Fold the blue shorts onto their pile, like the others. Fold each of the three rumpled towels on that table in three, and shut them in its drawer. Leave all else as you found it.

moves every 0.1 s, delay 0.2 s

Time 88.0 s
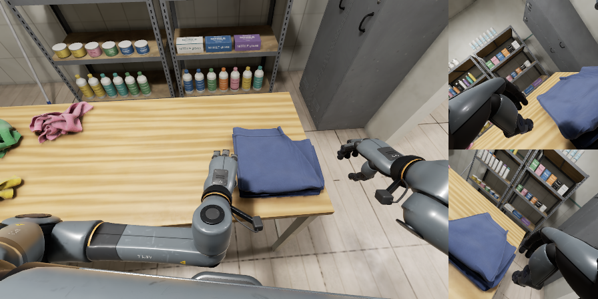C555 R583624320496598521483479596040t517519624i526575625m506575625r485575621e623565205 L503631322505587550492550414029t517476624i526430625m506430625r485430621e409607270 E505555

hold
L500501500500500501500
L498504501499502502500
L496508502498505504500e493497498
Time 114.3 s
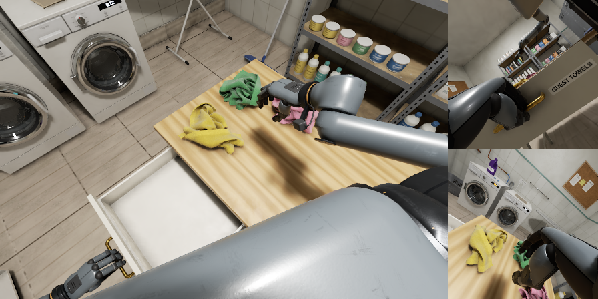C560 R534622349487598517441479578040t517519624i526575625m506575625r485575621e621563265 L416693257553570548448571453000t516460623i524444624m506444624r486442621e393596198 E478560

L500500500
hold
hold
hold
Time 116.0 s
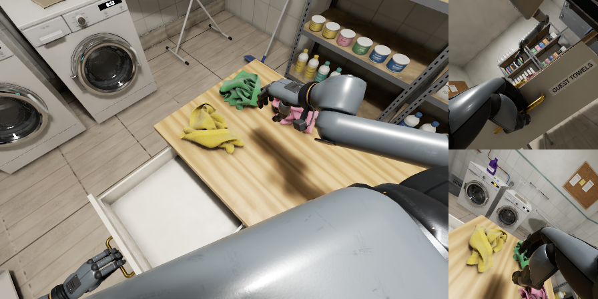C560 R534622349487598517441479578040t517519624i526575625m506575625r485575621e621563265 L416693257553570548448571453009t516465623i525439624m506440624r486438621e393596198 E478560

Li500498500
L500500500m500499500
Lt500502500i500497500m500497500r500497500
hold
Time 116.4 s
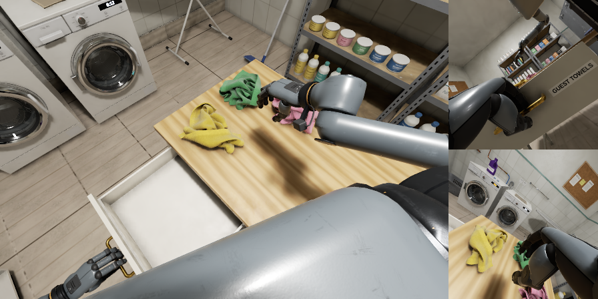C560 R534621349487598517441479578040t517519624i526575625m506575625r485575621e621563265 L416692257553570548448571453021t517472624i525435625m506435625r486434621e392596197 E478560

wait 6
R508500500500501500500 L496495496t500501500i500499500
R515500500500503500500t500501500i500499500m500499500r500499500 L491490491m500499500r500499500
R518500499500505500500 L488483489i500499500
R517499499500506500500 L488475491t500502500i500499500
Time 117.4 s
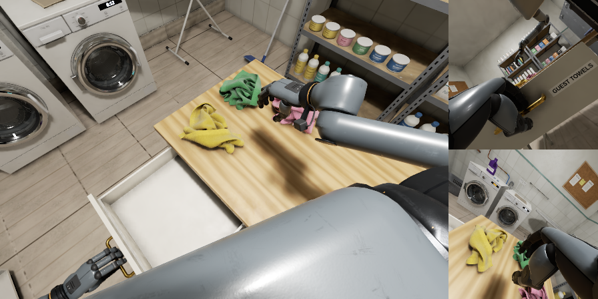C560 R535621349488598517442479579040t517519624i526575625m506575625r485575621e622563264 L415692256553570548448571453025t517474624i525432625m506432625r486432621e392595197 E478560

R510500500499505499500t500501500i500499500m500499500r500499500 L490465497498498502500t500501500m500499500
R501502501499504499500r500499500 L493457505496496504500t500501500i500499500
R496504502499504499500t500501500i500499500m500499500r500499500 L493452510496496504500
R495505502498505499500r500499500 L492452512496496504500t500501500i500499500m500499500r500499500
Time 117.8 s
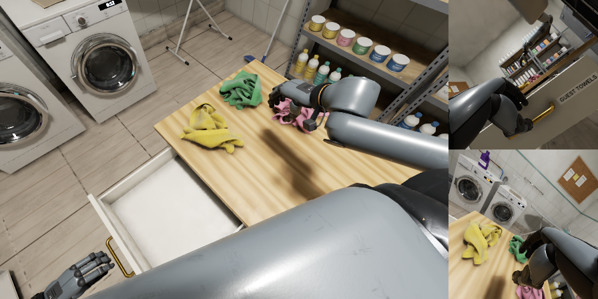C560 R541621349489598517448480583038t517520624i526574625m506574625r485574621e622563259 L410681253551572548448570451028t516476624i526431625m506431625r485431621e386583192 E478560

R494505502498505499500t500501500i500499500m500499500r500499500 L492459512496495504500
R493506503498505499500r500499500 L493468514495495504500
R492507504498507500500t500505499i500497499m500499499 L496475520494495504500
R492508505498509500500t500501500i500499500m500499500r500499500 L500478527493494505500t500501500i500499500m500499500r500499499
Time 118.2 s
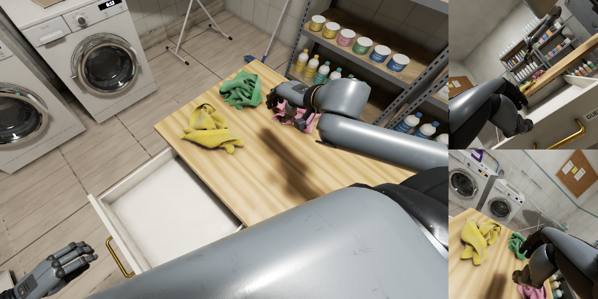C560 R539623350492598516454482587037t517520624i526573625m506573625r485573621e621568261 L406662257542578546447562443029t516476624i526430625m506430625r485430621e380560187 E478560

R491509505497509499500t500504500i500497500m500499500 L505480534492494505500
R490510505497509499500t500499500i500500501r500499500 L509481540492494505500t500501500r500499500
R489511507497509499500m500499500 L513483546493493506500
R488512507498509500500t500499500m500499500r500499500 L515485549493493506500t501501500i500499500m500499500r500499500
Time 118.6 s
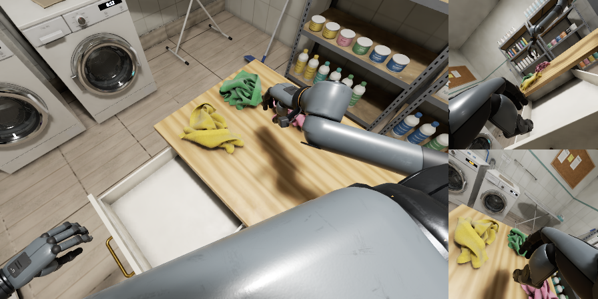C560 R536627352494599513464486592033t517523624i526571625m506572624r485572621e618575266 L406652268532586540448551432031t516477624i526429625m506429625r485429621e379548189 E478560

R487512507498509500500i500500499 L518487551492494506500
R488512507497509499500i500499499m500501500r500499500 L520488552492494506500t500501500r500499500
R488513507497510499500t500501500m500499500 L522491551492494506500t500501500
R488513506498509500500t500501500i500501500m500501500 L523493549492493505500t500501500i500499500m500499500r500499500
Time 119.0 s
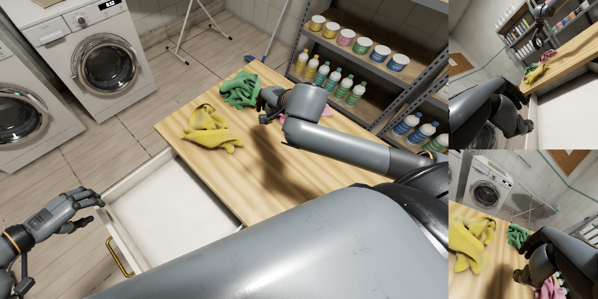C560 R531632355497599510478490597032t517522623i526571625m506571624r485571621e612585273 L413645288522592532451538421033t517478624i526428625m506428625r485428621e377549192 E478560

R489512505498509500500t500504500i500498500m500499500 L523494545493493505500
R489511505498509499500t500501500i500499500m500499500e483514512 L523497541493494505500e508554526
R489511505498507499500t500503500 L523500538494495504500e511547532
R490512504498506500500t500499500i500501500m500501500r500499500 L524502537495496503500
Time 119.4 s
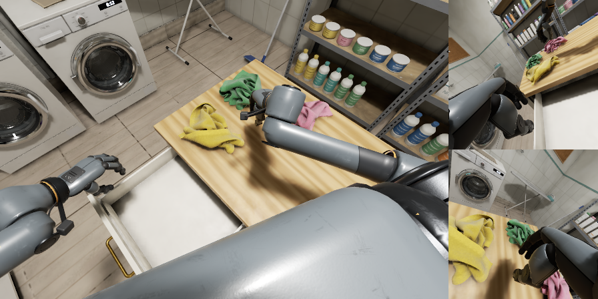C560 R526638357499600506492494599031t517524623i526571624m506571624r485571621e604594278 L423642309512597522457525413034t517478624i526428625m506428625r485427621e378568199 E478560

R491512504499506501500i500500501m500499500 L525503536495496503500
R491511503499507500500 L526504536495496502500
R490511503499507500500i500499500 L526506536496497502500
R490512503499506500500 L527507536496497502500
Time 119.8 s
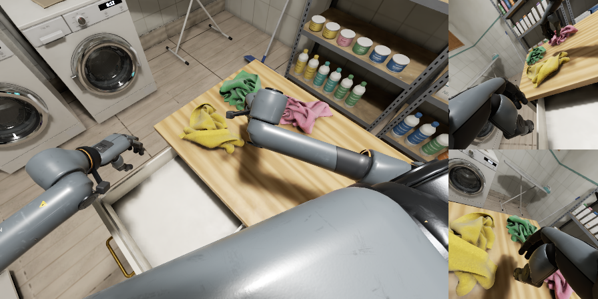C560 R522643359500600504502496600029t517525623i526570625m506571624r485570621e597599282 L434642325506599513462515409035t517479624i526427625m506427625r485427621e383586215 E478560

R491512503498506500500 L527508536496497502500
R491511503498506500500 L528510535496497502500
R492510502499506501500 L526510532496497502500
R493509501499505501500 L523510527497497501500
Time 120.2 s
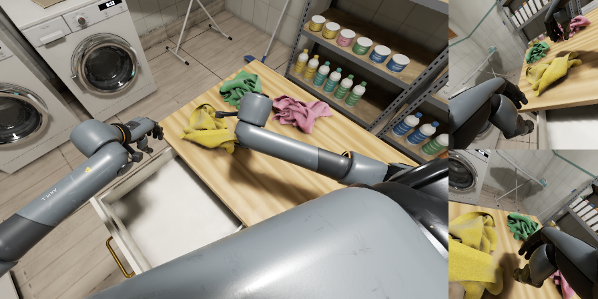C560 R518648360500600502512498599029t517524623i526569625m506569624r485570621e590604284 L445645341503600506466507406035t517479624i526427625m506427625r485427621e392596235 E478560

R495507500500504500500 L517508520498498501500
R496504500500502500500 L512506514499498501500
R498502500500501500500 L506503507
L502501501500500500500
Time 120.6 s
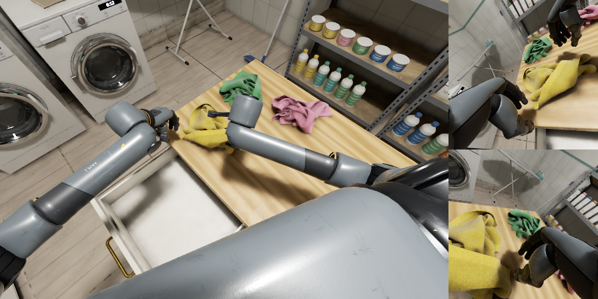C560 R514652361500600500520500598029t517524623i526569625m506569624r485570621e585607285 L455650352500600500469500405035t517479624i526427625m506427625r485427621e403599250 E478560

hold
hold
hold
hold
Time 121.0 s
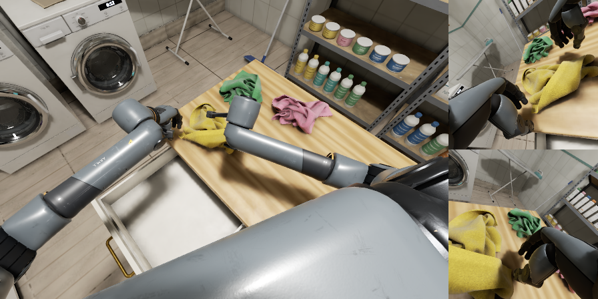C560 R514653361500600500521500598029t517524623i526569625m506569624r485570621e584608285 L457650354500600500470500405035t517479624i526427625m506427625r485427621e405599252 E478560

R500500501500499500500 L500500501500498500500
R499500501500498500500 L500500503500495500500
R499500501500497500500 L501500504500491500500
R499500502500496500500 L502501505500488500500
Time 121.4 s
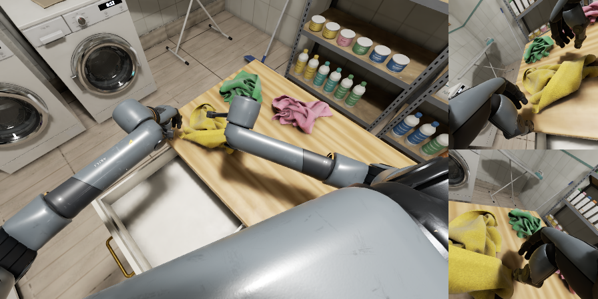C560 R514653361500600500520500598029t517524623i526569625m506569624r485570621e584608286 L457650354500600500471500404035t517479624i526427625m506427625r485427621e405599252 E478560

R498501503500494500500 L502501506500486500500e511506504
R498501503500494500500 L502501506500484500500e512506505
R498502502500494500500 L502502506500484500500
R498502502500493500500 L503504505500484501500
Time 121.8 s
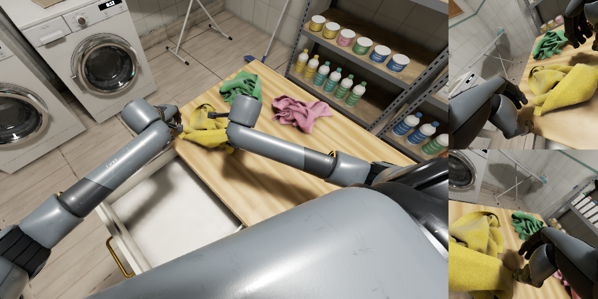C560 R513653362500600500513500599029t517524623i526569625m506569624r485570621e585607286 L457650357500600500491500400035t517479624i526427625m506427625r485427621e409602253 E478560

R499503502500493500500 L502504505500484501500
R500503502500494500500 L502504505500483500500
R500504501500494500500 L502505504500483500500
R499505501500494500500 L502506503500484500500i500501500
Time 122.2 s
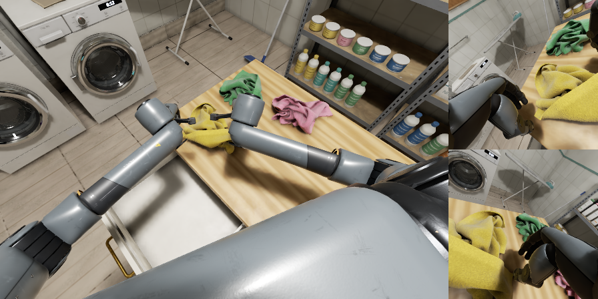C560 R513654363500600500503500600029t517524623i526569625m506569624r485570621e586605287 L458652359500600500516500401035t517479624i526427625m506427625r485427621e416605255 E478560

R499506501500494500500 L501506502500484500500
R500506501500494500500e505495503 L501507501500485501500
R501509501 L501512501500491501500
R500513501500499500500 L501516501
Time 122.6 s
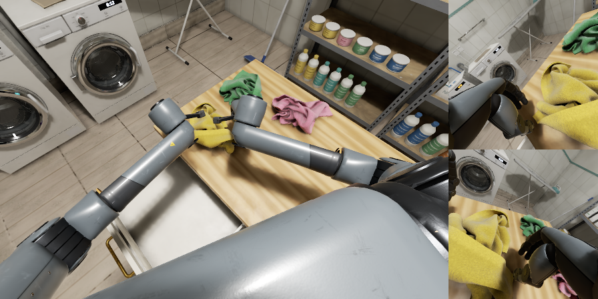C560 R512656364500600500494500600029t517524623i526569625m506569624r485570621e588604287 L459654361500600500540500409034t517479624i526428625m506427625r485427621e424607257 E478560

R500517500 L501518500
R500518499 L500518500
R500514500 L500515500
R500509500 L501511500e500499501
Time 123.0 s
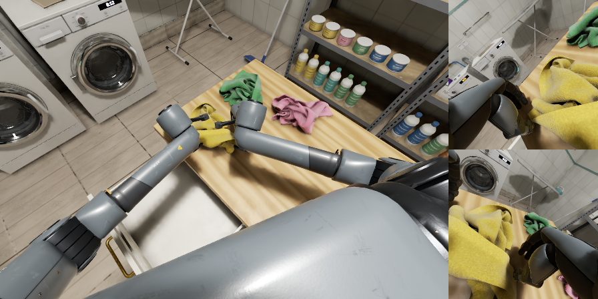C560 R513663364500600500492501600029t517524623i526569625m506569624r485570621e588604287 L459661361500600500545500411034t517479624i526428625m506427625r485427621e428608258 E478560

R500505500 L501506500
hold
hold
hold
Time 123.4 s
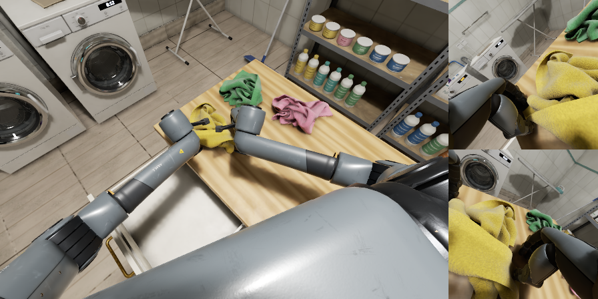C560 R513666364500600500492500600029t517524623i526569625m506569624r485570621e587605286 L459665361500600500545500411034t517479624i526428625m506427625r485427621e428608258 E478560

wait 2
R500501500 L500501500
R500502500
R500502500 L500502500
R500502500 L500502500
R500502500 L500502499
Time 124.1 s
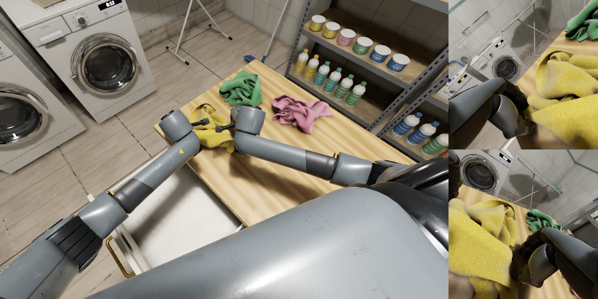C560 R512667364500600500492500600029t517524623i526569625m506569624r485570621e587605286 L459666361500600500545500411034t517479624i526428625m506427625r485427621e428608258 E478560

R500502499t500502500i500498500m500498500r500498500 L501503499t500498500i500502500m500503500r500502500
R500503499t500504500m500499500r501494500 L501503500t500495499i500503499m500502499r501507500
R500503499t500502500m500498500r500498500 Lt501489498i499507499m500504499
R500502499t500502500i500499500r500495500 Lt502479495i499511497m500506498r501506500
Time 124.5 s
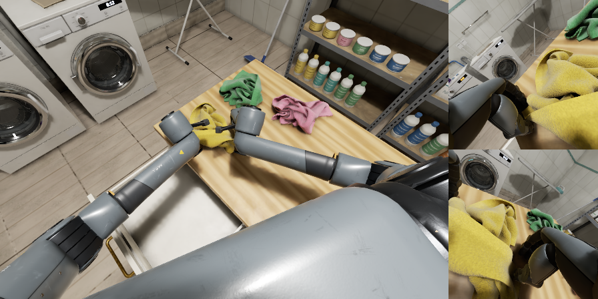C560 R512667364500600500492500600028t517524623i526569625m506569624r485569621e586606286 L459666361500600500545500411034t517479624i526428625m506428625r485427621e429608258 E478560

Rt501510498i500495499m500497500 L500503501t503473492i499514496m500508498
R500501499t500504500i500496500m500496500 Lt502476492i499514496m500508498r500503500
R501501498t501505499m500499500r500498500 L501501501m500507498r500503500
Rt501511497i499494498m500496499r500497500 L501501500i499509497m500505499r500504500
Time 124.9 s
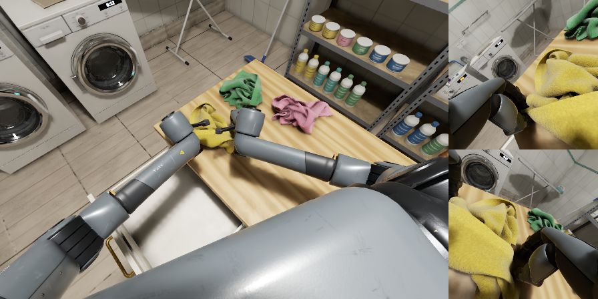C560 R512668364500600500492500600023t517528623i525566624m506567624r486564621e586606286 L460667361500600500545500411007t518461620i525439622m506434623r486435621e429608258 E478560

R500501499t500501501i500497500m500496500r500497500 L501502500t502489495i499510497m500504499r500505500
R500501499i500497500 Lt502488495i499511497m500504500
R500501499t499498502m500496501r500497500 L501502501t502487495i499512497m500504500r500503500
R500501499t499501501i500497501m500496501r500497500 L501503501t502486494i499513496r500503500
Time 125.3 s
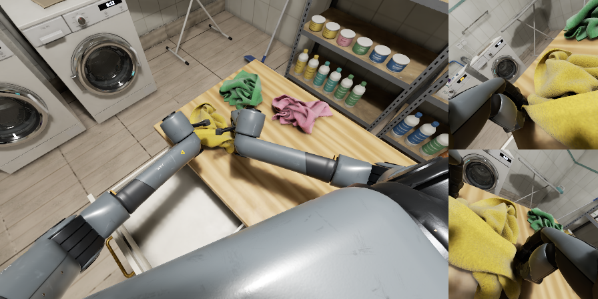C560 R513668363500600500492500600010t518536622i525561623m506564624r486561621e587606286 L460667362500600500545500411000t518455619i525441622m506440622r486438621e429608258 E478560

R500502498t500504499i500498500m500499500r500496500 Lt502485493i499513496m500505499r500503500
Rt501514495i499491497m500496498r500495500 L502503500t502484492i499514495r500503500
Rt503524490i499485494m500492496r500495500
R500502500t503525489i499485494m500491496 L501503500t503483492i499514495m500505498r500502500
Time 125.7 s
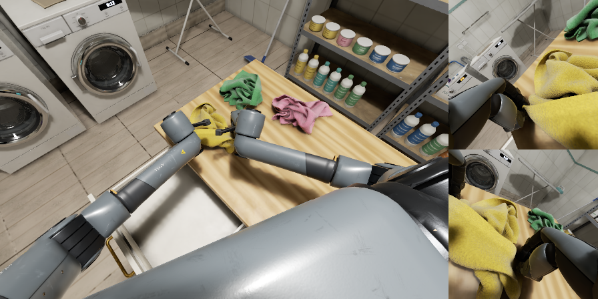C560 R512668363500600500492500600004t517538623i525558625m506559625r486557621e587606286 L460667362500600501545501411000t518456620i524442623m506443623r487443621e430608259 E478560

Rt503518491i499488495 Li499514495
R500501500 L500502500t503482492
Rt504516492i499486494r500499500 Lr500501500
R500501501 Li499515494
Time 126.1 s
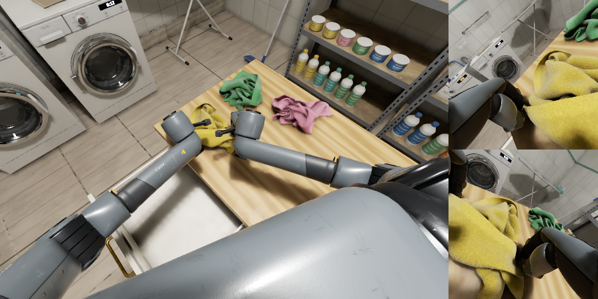C560 R512669362500600500492500600000t516549619i524555624m506554622r487553621e587606285 L460667362500600501545501411000t517456620i524443624m506444623r487446621e430608259 E478560

Rm500495498 Lt503481491m500505498r500501500
Rt504516492
hold
Rr500499500 Lr500501500
R500497500 L500498500m500505498
R500491500 L500493500
R500484500t504516492m500495498 L500485501
R500479500i499485494 L500479500i499516494
